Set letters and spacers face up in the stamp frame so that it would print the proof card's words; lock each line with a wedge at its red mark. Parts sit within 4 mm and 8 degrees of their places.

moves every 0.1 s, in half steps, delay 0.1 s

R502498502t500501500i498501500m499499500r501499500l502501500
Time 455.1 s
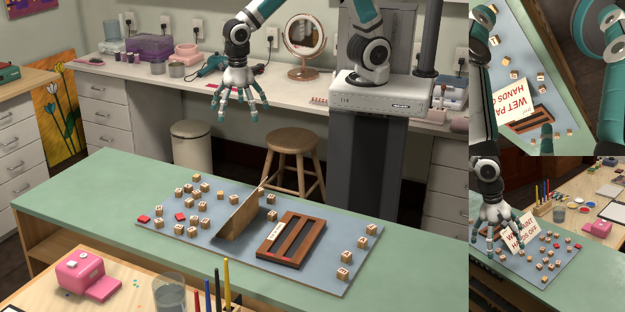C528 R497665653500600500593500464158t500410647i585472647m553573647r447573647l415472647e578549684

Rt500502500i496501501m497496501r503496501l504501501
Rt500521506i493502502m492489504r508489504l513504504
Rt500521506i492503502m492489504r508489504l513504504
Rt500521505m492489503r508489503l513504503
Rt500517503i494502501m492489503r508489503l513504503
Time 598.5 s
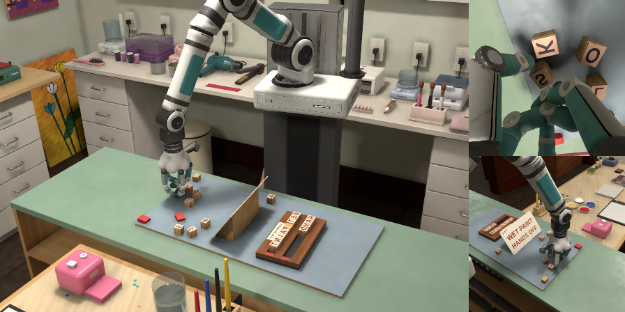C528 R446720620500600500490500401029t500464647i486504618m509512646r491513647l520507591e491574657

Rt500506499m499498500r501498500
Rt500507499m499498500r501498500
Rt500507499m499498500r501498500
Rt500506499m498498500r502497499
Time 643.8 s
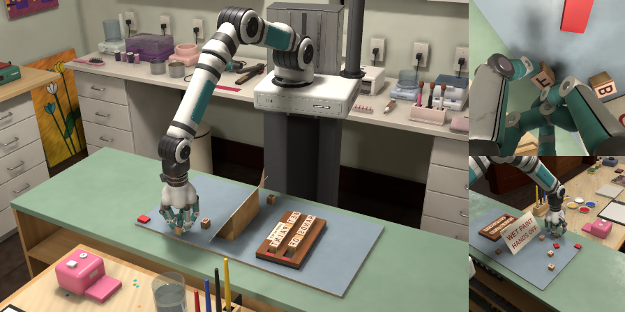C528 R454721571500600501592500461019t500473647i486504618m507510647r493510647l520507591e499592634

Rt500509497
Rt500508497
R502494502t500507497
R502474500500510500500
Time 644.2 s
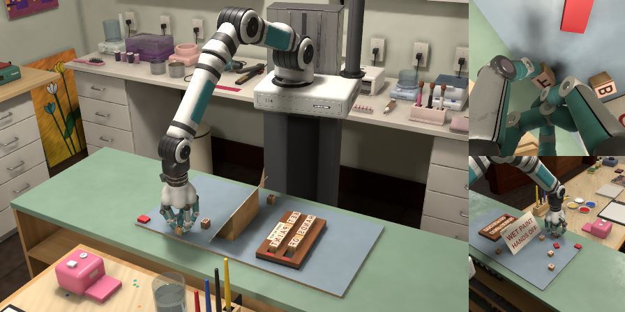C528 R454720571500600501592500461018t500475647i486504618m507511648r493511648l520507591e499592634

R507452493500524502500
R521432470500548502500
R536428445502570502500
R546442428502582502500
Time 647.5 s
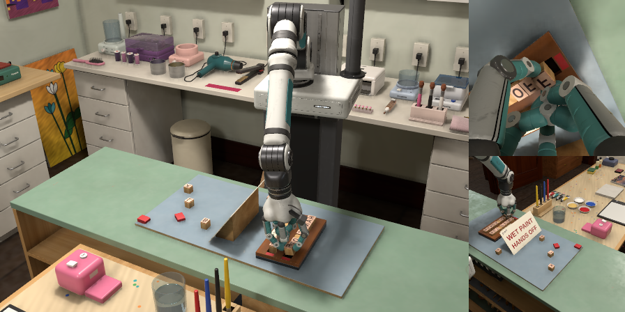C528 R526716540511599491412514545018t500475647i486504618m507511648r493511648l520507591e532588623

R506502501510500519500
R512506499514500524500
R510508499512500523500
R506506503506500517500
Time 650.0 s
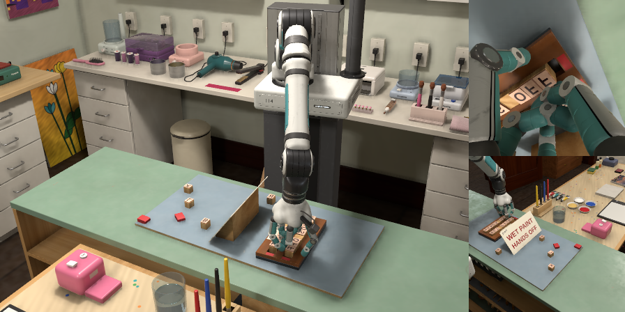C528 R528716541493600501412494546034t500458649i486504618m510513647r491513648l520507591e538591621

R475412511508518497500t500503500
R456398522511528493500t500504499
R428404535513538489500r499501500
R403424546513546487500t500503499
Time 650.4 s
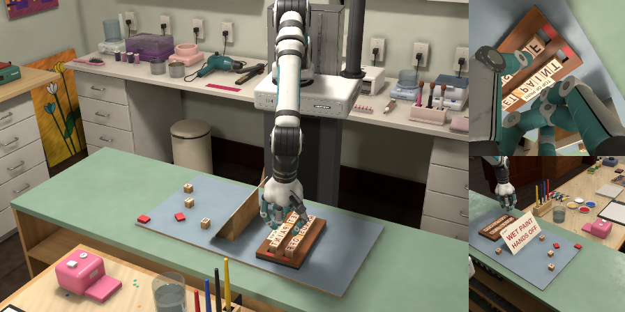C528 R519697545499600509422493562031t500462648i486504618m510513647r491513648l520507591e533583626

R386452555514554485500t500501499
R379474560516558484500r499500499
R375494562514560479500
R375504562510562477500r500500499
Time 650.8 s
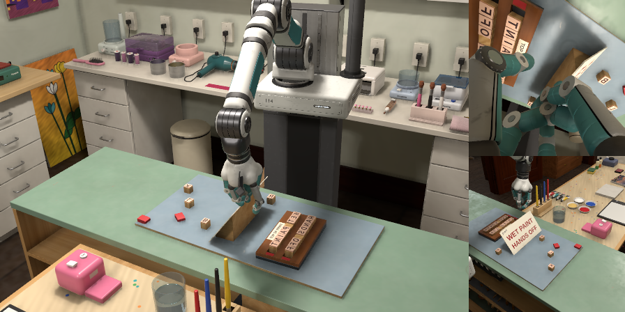C528 R498690555514598516448494585031t500463647i486504618m510513647r490513647l520507591e522581630

R375514564508562477500
R377522564506562477500
R377528564502562476500
R379530564500562476500
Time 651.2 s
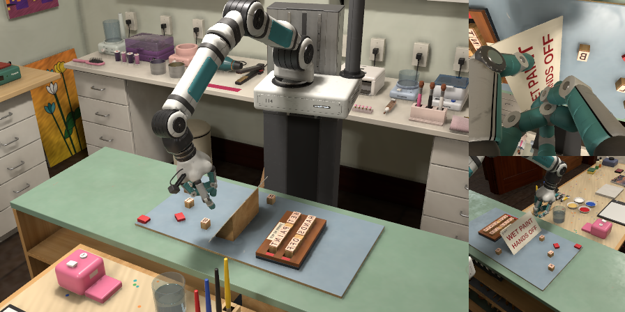C528 R472694568537592509490494599031t500463647i486504618m510513647r490513647l520507591e503587635

R379530564498560478500
R381534564494558479500
R383536562492556481500
R385540561492552483500
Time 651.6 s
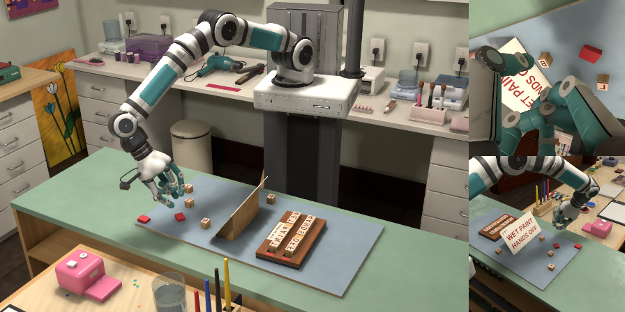C528 R447701580552585487533495594031t500463647i486504618m510513647r490513647l520507591e484596645

R392544557491548485500
R400550552491542489500
R430550539493530493500
R462544522496516498500
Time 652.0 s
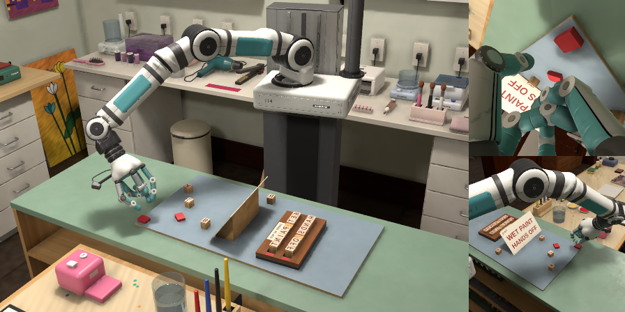C528 R424711591552577464561495579031t500463647i486504618m510513647r490513647l520507591e470610656

R487526507498508500500
R498508502
hold
hold
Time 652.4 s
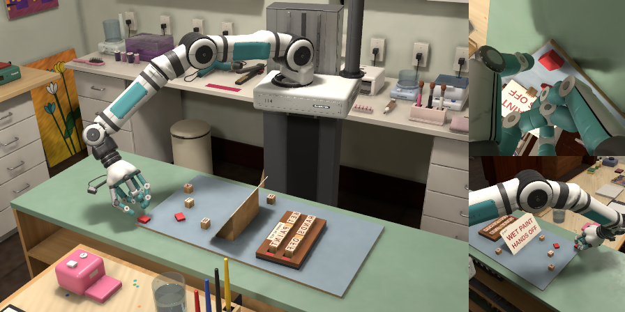C528 R421716593551576461565495575031t500463647i486504618m510513647r490513647l520507591e467617659

hold
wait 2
R504496498
hold
hold
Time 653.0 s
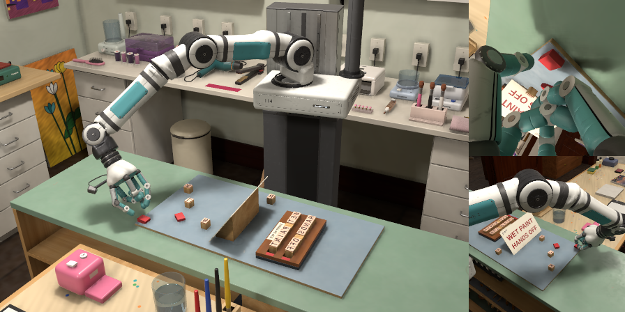C528 R421716592551576461565495575031t500463647i486504618m510513647r490513647l520507591e467616658

hold
R506514501
R508528499
R508532497
R504524496
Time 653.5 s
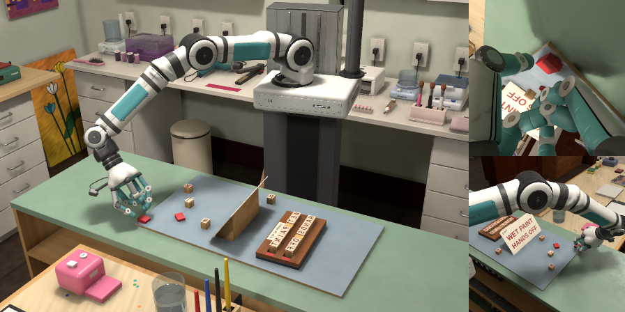C528 R422719592551576461565495576031t500463647i486504618m510513647r490513647l520507591e467618658

R504512498
R504502500
R504498502
hold
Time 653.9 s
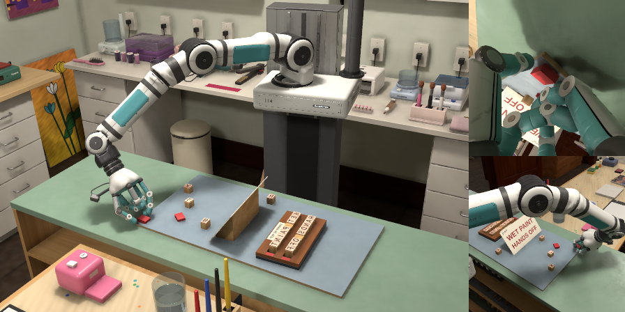C528 R422722592551577461565495576031t500463647i486504618m510513647r490513647l520507591e466621658

Rt500503501m498498500r501498500
Rt500502502
Rt500502502
Rt500504501m498498500
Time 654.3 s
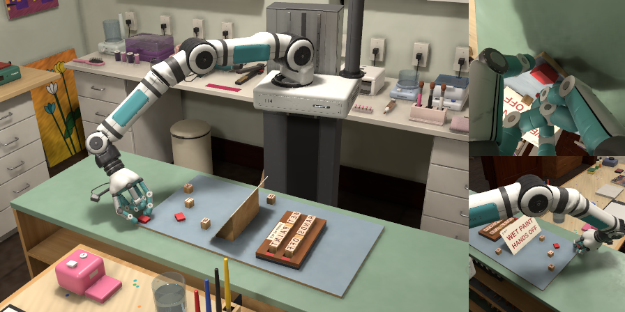C528 R422722592551577461565495575027t500465648i486504618m509512647r491512647l520507591e466621658

Rt500506499m499498500
Rt500507499m499498500
Rt500507498m498497499
Rt500507499m498497499
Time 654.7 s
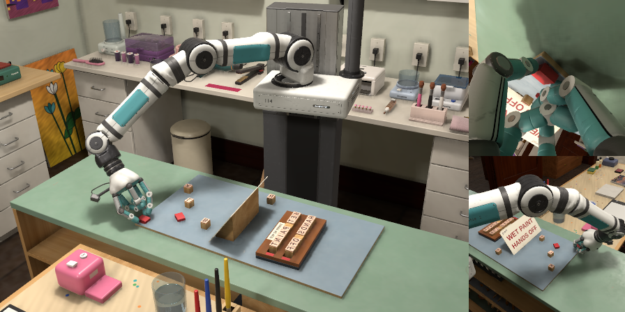C528 R422722592551577461565495575021t500471648i486504618m507510647r491511647l520507591e466621658

Rt500509497m498497498
Rt500509497m498496498
Rt500509497
Rt500509497
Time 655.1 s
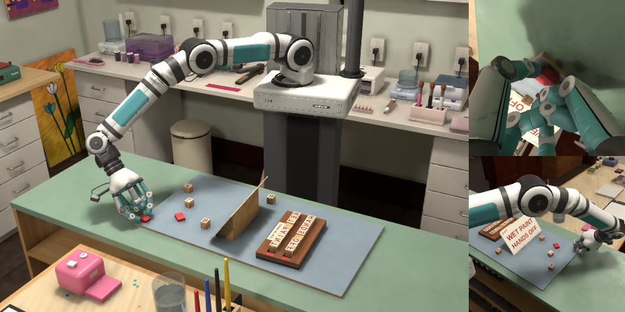C528 R422722592551577461565495575018t500476647i486504618m507512648r491511647l520507591e466621658

hold
R504496502500498500500t500507497
R511484507502490502500
R525470515504478504500
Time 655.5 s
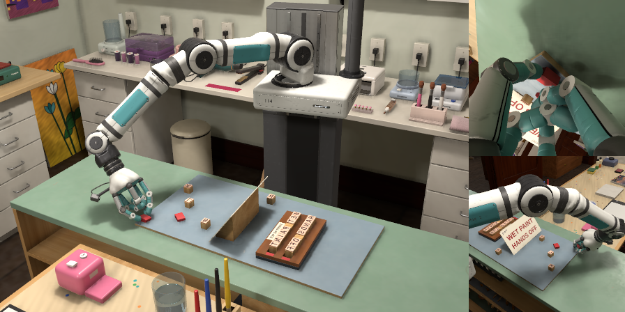C528 R422722592552577462564495576018t500478647i486504618m507513648r491511647l520507591e466620658

R547458531505454509500
R572456546507432513500
R579456550504418517500
R579458550502412520500
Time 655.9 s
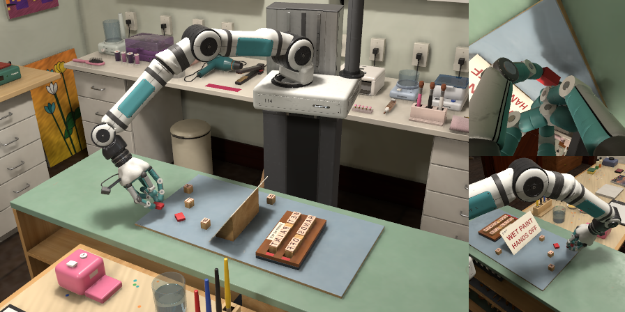C528 R433714600556582485532496595018t500478647i486504618m507513649r491511647l520507591e470610655

R576462548500410520500
R572466546498408520500
R568470543496408518500
R566470541492408517500
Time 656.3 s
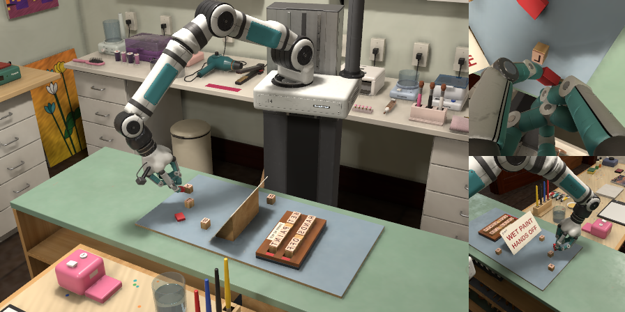C528 R448707611542589516469497595018t500478647i486504618m507513649r491511647l520507591e482590651

R564470539488408515500
R565472537487410513500
R563472533485410509500
R561474530483410506500
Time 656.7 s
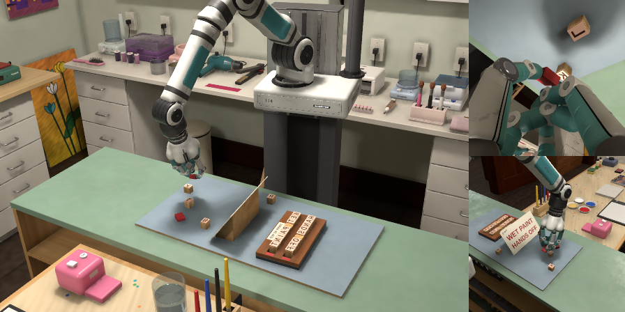C528 R461702619516595528417498555018t500478647i486504618m507513649r491511647l520507591e498572653

R558474526482410502500
R558474522482410500500
R556474518482412496500
R555474514485412492500
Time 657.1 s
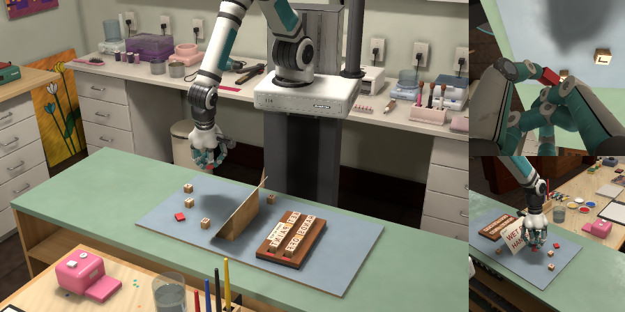C528 R473697623498598519400499492018t500478647i486504618m507513649r491511647l520507591e513558661

R553476509485410490500
R552476505487410489500
R550476503489412487500
R548478499491412485500
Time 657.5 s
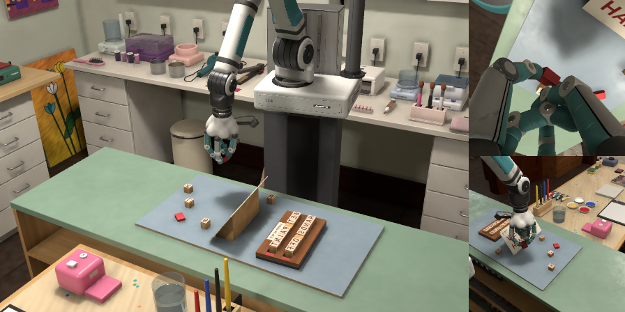C528 R484692624496600506426502432018t500478647i486504618m507513649r491511647l520507591e523551671

R547478495494410483500
R545478493496410481500
R545478489498408482500
R546478485502408482500
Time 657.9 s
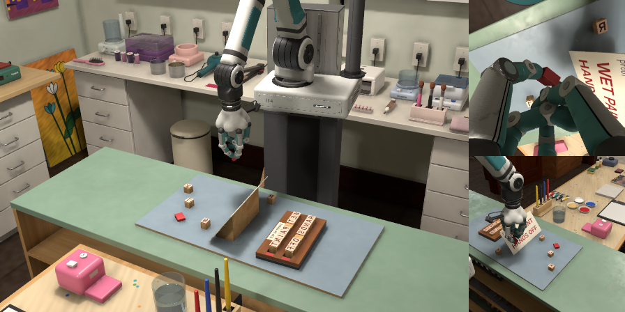C528 R496687622507600503492504400018t500478647i486504618m507513649r491511647l520507591e529548676

R544480482506408483500
R544480480508408483500
R543480476510408485500
R543480474511408487500
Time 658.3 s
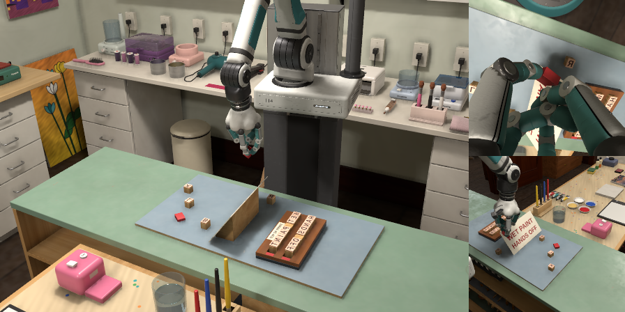C528 R504683619512598514549506413018t500478647i486504618m507513649r491511647l520507591e530548674

R543482474513410487500
R543482472515410489500
R543482470515408493500
R545484468516408498500
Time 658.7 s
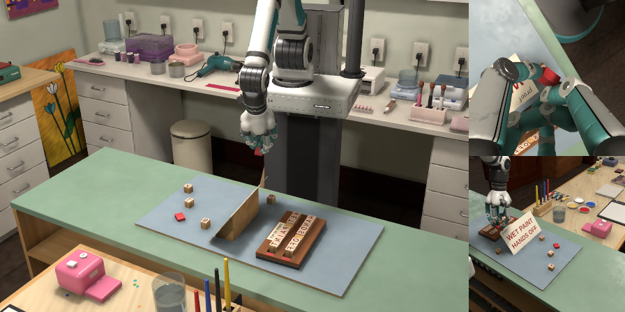C528 R513679613505595531593507464018t500478647i486504618m507513649r491511647l520507591e533550666

R547486469516410500500
R547490469516410502500
R547494469516410506500
R548500467513408507500
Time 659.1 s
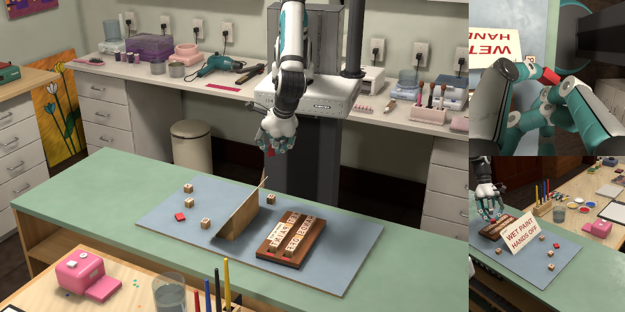C528 R523677606480591537595508531018t500478647i486504618m507513649r491511647l520507591e540553660

R549510469513408509500
R547518471511410511500
R545528472509410513500
R543540474507408515500
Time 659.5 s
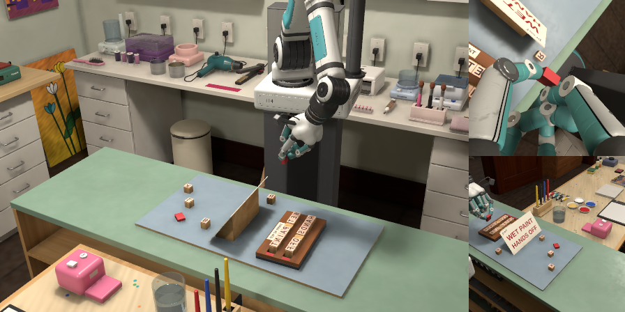C528 R533679598452585523554508584018t500478647i486504618m507513649r491511647l520507591e550555656

R538552480502408516500
R532560483498410518500
R521562490496420516500
R515560495497430512500
